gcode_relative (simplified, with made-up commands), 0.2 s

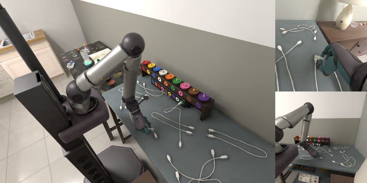R 315 -214 43, 39 -32 -86, -58 -81 4, 1, tips 19 35 106, 18 58 108, 7 44 64, -9 41 58, -21 41 52. Base. Camera 46 -650 801, 35 67 -65, 82 -55 -13

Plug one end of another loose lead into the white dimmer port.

G91 G1 X46.6 Y18.4 Z5.4 A-1.6 B0.6 C7.5 S0.0
